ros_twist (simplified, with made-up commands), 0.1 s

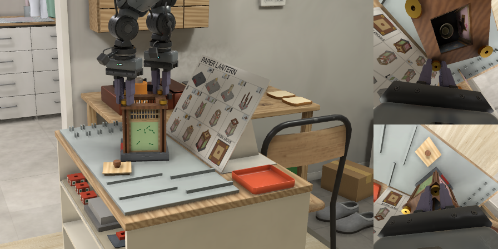R 308 6 958, 0 0 -100, -66 75 0, 22. L 449 73 959, 0 0 -100, -66 75 0, 22. Base. Camera -182 -1397 1362, 42 85 -31, 90 -44 2

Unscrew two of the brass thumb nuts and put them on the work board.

right_twist: {linear: {x: -0.001, y: -0.003, z: 0.003}, angular: {x: 0.01, y: 0.00, z: 2.04}}
right_gripper: {position: 0.000}
left_twist: {linear: {x: 0.007, y: 0.007, z: 0.000}, angular: {x: -0.05, y: 0.06, z: 2.12}}
left_gripper: {position: 0.000}
cmd_vel: {linear: {x: 0.000, y: 0.000}, angular: {z: 0.00}}
